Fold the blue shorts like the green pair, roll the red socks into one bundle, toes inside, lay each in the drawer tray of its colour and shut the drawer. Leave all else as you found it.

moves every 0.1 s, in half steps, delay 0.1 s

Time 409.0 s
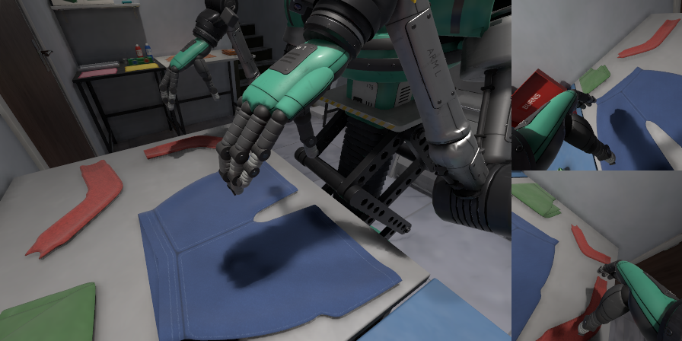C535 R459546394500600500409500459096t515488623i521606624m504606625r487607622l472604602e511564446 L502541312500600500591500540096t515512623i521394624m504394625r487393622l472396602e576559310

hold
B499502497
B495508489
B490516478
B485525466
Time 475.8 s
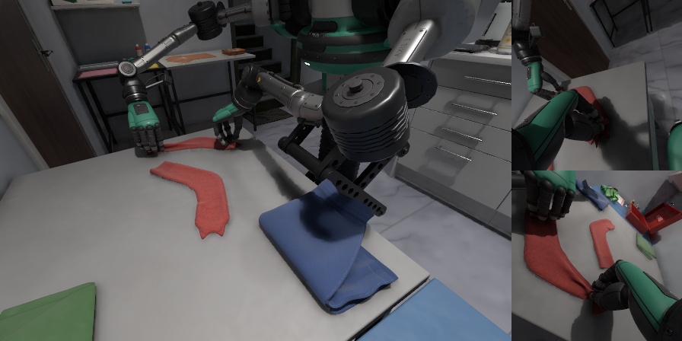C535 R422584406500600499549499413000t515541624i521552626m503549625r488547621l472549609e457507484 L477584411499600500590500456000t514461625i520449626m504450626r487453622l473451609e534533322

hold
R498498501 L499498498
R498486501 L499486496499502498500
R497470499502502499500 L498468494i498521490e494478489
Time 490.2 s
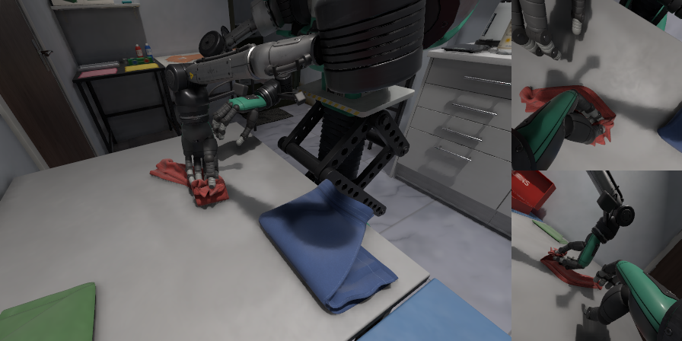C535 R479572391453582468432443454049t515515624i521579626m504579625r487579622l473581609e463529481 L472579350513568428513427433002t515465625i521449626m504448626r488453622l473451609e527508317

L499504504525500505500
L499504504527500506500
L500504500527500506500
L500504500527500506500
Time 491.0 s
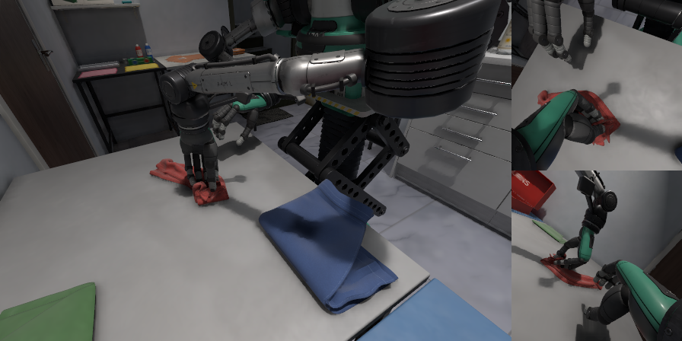C535 R480572391453582468432443454049t515515624i521579626m504579625r487579622l473581609e463529481 L471581352508589454516454413002t515465625i521449626m504448626r488453622l473451609e537512310

hold
hold
hold
L501496502503500501500t504465484i498519491
L501494502504500501500t502479492i499507497m500500498r499491502l497492502
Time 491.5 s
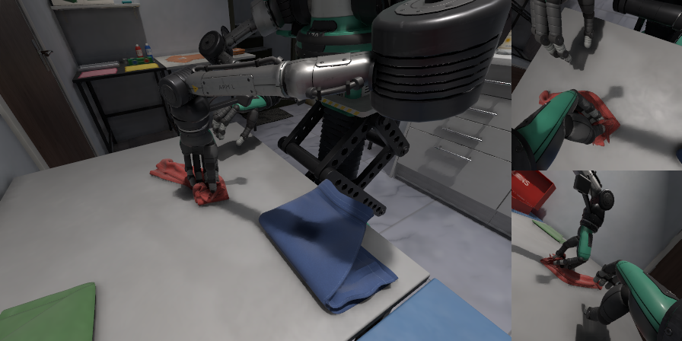C535 R479572391453582468432443454049t515515624i521579626m504579625r487579622l473581609e463529481 L471581352508590457516456412002t515465625i521449626m504448626r488453622l473451609e539513309

L500494500507500502500t500507500i500484501m500487500r499476502l498480503
L499494498507500502500t500525500i500473501m500468501r499469500l499467500
L501494497507500502500t500531500i500472499m500472499r500472498
L502494499508500499500t500522499m500483498r501484498l501486498
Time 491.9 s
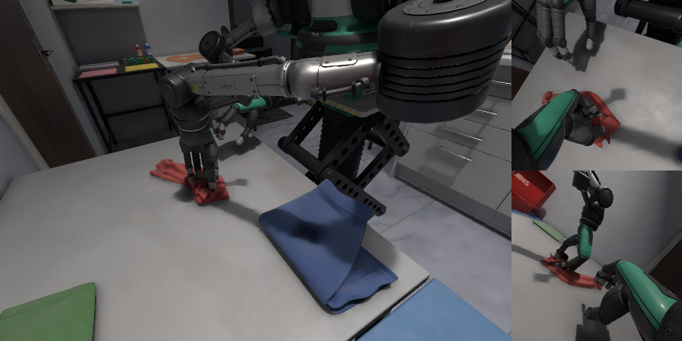C535 R480572391453582468432443454049t515515624i521579626m504579625r487579622l473581609e463529481 L471580352507592460517460410023t515471625i521435627m504432627r486431624l470431612e540513309

L502496499508500499500t500508499i500490498m500493498r501493499l502492498e504496494
L499496498507500502500i500495500m500498500
L499496498507500502500
L499494498507500502500
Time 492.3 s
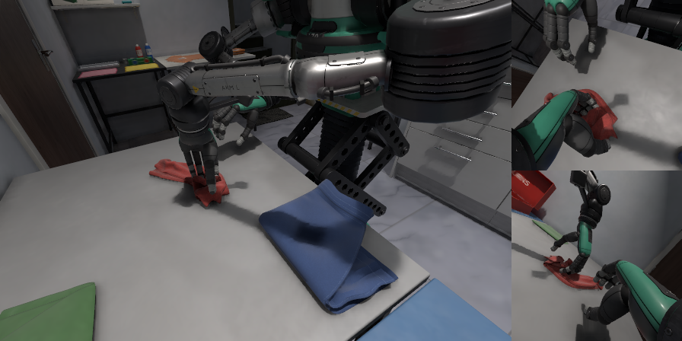C535 R479572391453582468432443454049t515515624i521579626m504579625r487579622l473581609e463529481 L471579352506594466517465408063t515492624i521415625m504414625r487415622l472413609e542513307

L501496497506500500500
L501498497507500502500
L501498497507500502500
L501498497507500502500
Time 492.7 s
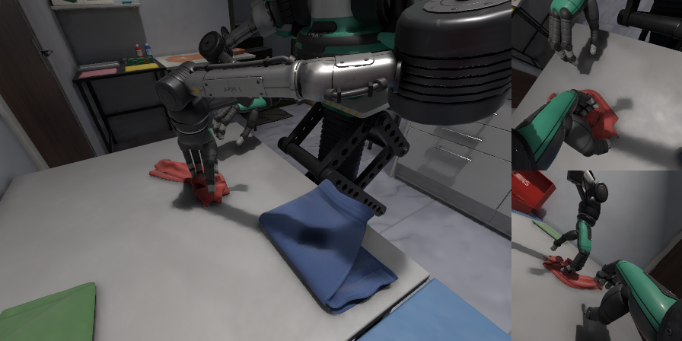C535 R479572391453582468432443454049t515515624i521579626m504579625r487579622l473581609e463529481 L471578352506595470517469406063t515492624i521414626m504414625r487415622l473413609e543513307

L501496496506500500500
L502498493506500500500
L501498491507500502500
L503498489507500502500
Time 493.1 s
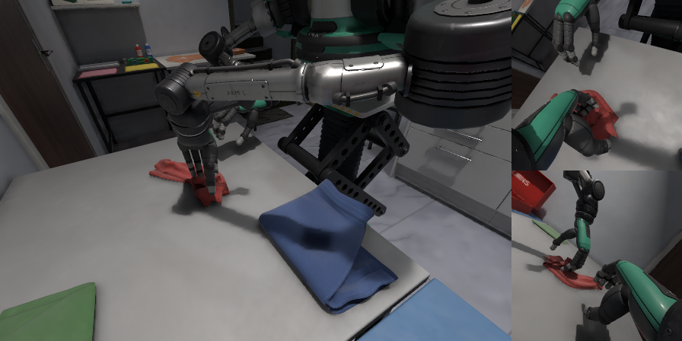C535 R479572391453582468432443454049t515515624i521579626m504579625r487579622l473581609e463529481 L472578351505597475517474405063t515492624i521414626m504414625r487415622l473413609e545514306

L503498489507500502500
L503498491506500500500
L502500493506500500500
L501500497507500502500
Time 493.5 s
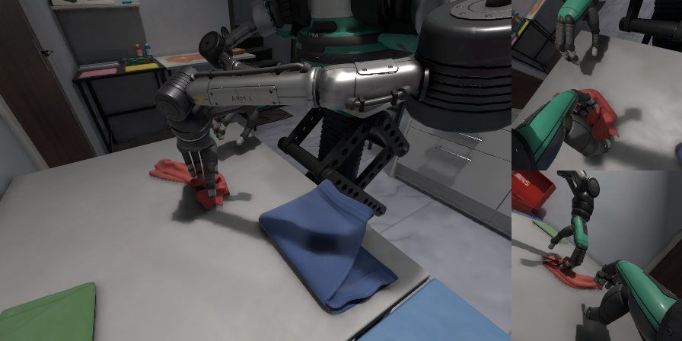C535 R480572391453582468432443454049t515515624i521579626m504579625r487579622l473581609e463529481 L472578349504598480518479404063t515492624i521414626m504414625r487415622l473413609e548514305

hold
L500498500502500499500
hold
hold
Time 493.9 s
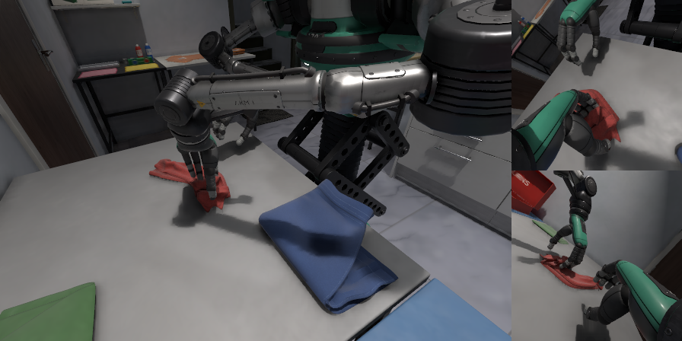C535 R480572391453582468432443454049t515515624i521579626m504579625r487579622l473581609e463529481 L472578349503598482518482403063t515492624i521414626m504414625r487415622l473413609e548515305

hold
L501496502503500501500t500497500i500504499m500503500r500502500l500503500
L499492504507500502500t500491500i500502500m500502500r500504500l500505500
L498486507509500501500t500497500m500502500r500502500l500502500
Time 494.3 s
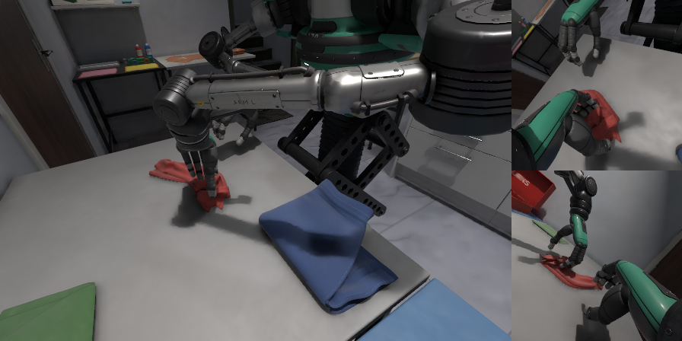C535 R480572391453582468432443454049t515515624i521579626m504579625r487579622l473581609e463529481 L472577349503599484518484403058t515489624i521417625m504416625r487417622l473416609e549515304

L496484508511500503500t500495500i500503500m500502500r500504500l500503500
L497486505516500503500t500502500i500501500m500501500r500499500l500499500
L500492500518500503500i500501500r500499500
L502496493518500503500l500498500
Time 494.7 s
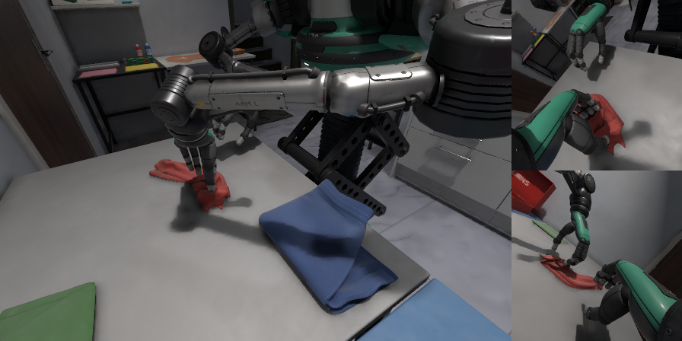C535 R479572391453582468432443454049t515515624i521579626m504579625r487579622l473581609e463529481 L471575351501600494518494402055t515487624i521418626m504418625r487418622l473416609e550516304

L505498488518500503500
L505500484520500504500
L504502480520500504500
L504510473516500503500
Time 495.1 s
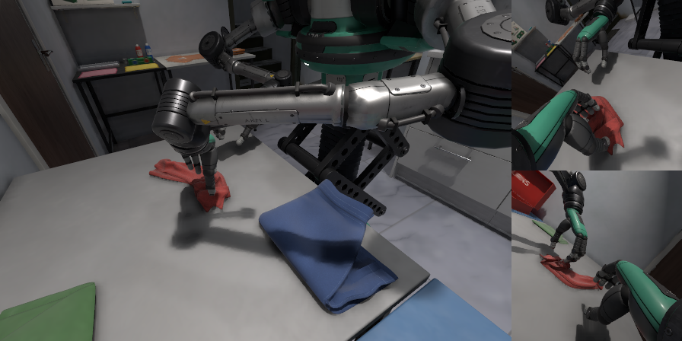C535 R480572391453582468432443454049t515515624i521579626m504579625r487579622l473581609e463529481 L472574349499600506518506402056t515488624i521418626m504418625r487417622l473415609e553518303

L505520471513498502500
L505528477
L505532488e501506502
L501526497500502500500
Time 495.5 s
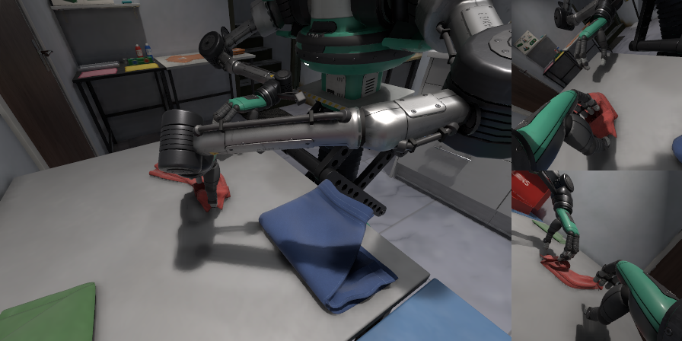C535 R480572391453582468432443454049t515515624i521579626m504579625r487579622l473581609e463529481 L472579344497599514519514403056t515488624i521418626m504418625r487417622l473415609e556520303

L500520500
hold
hold
hold
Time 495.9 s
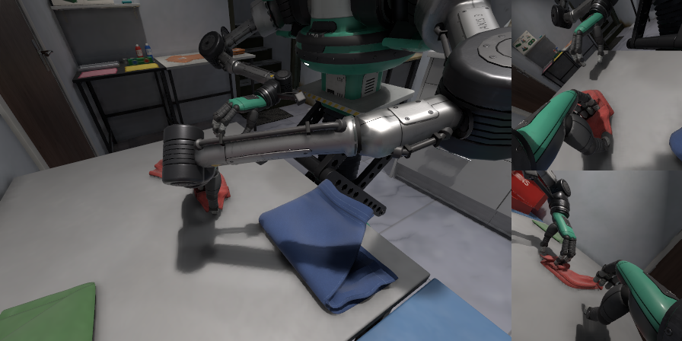C535 R480572391453582468432443454049t515515624i521579626m504579625r487579622l473581609e463529481 L473582344498599514518514403056t515488624i521418626m504418625r487417622l473415609e555521304

hold
L501502502503500501500t500495500i500505500m500505500r500505500l500505500
L499504504506500500500
L499504504t500495500i500505500m500505500r500505500l500505500
L498504507t500496500i500505500m500505500r500505500l500505500
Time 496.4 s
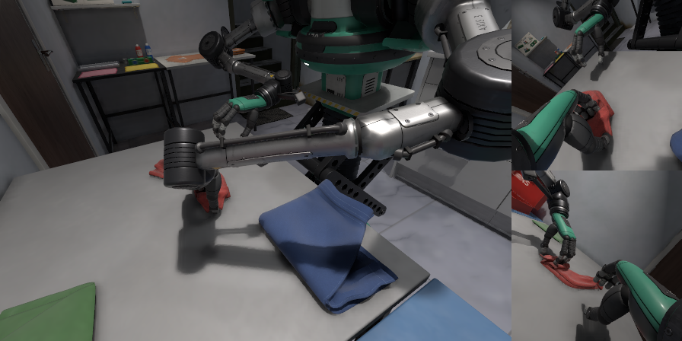C535 R480572391453582468432443454049t515515624i521579626m504579625r487579622l473581609e463529481 L472582344497599516518517403049t515485624i521422626m504422625r487421622l473420609e555522304

L499504509t500496500i500505500m500505500r500505500l500505500
L499504509498500501500t500496500i500506500m500505500r500505500l500505500
L499504509t500496500i500506500m500505500r500506500l500505500
L499504509t500496500i500506500m500505500r500506500l500505500
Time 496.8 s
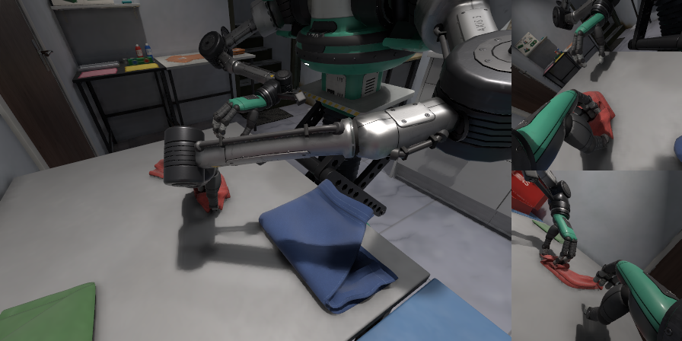C535 R480572391453582468432443454049t515515624i521579626m504579625r487579622l473581609e463529481 L472582345497599515518516403040t515483624i521429626m504428625r487427622l473426609e555522304

L501504508500500500500t500495500i500506500m500505500r500506500l500505500
L501506508t500495500i500506500m500505500r500506500l500505500
L499506509497500499500t500495500i500506500m500505500r500506500l500505500
L499506509t500495500i500506500m500505500r500506500l500505500
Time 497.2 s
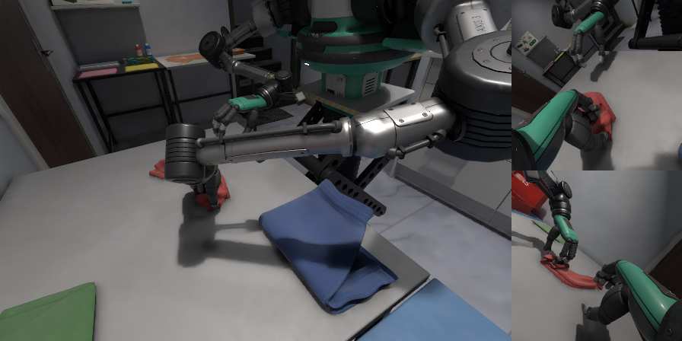C535 R480572391453582468432443454049t515515624i521579626m504579625r487579622l473581609e463529481 L472583347497599515518515403030t515479624i521436626m504434625r487435622l473432609e555522304

L499506509500500500500t500494500i500507500m500505500r500506500l500505500
L500506506504500501500t500494500i500507499m500505500r500506500l500505500
L500506506506500500500t500494500i500507499m500504500r500506500l500505500
L499506504509500501500t500494500i500507500m500504501r500506499l500505500
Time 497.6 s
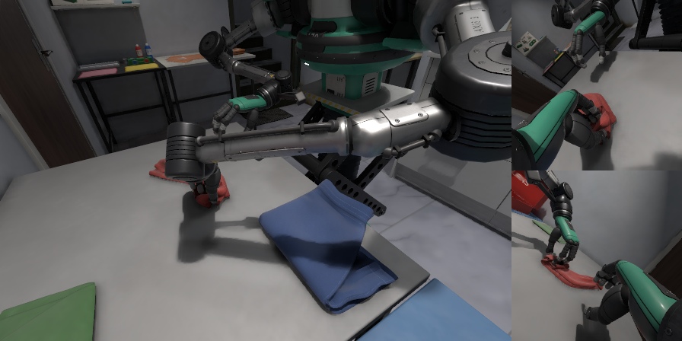C535 R480572391453582468432443454049t515515624i521579626m504579625r487579622l473581609e463529481 L472583348497599516518516403015t515473625i521445625m504441625r487443622l472440609e554523305

L500506506511500503500t500494500m500504501r500506499l500505500
L501506504513500502500t500494500i500507499m500504501r500506500l500505500
L501506504t500493500m500505500r500505500l500505500
L501508504504500501500t500492500m500506500r500504500l500505500
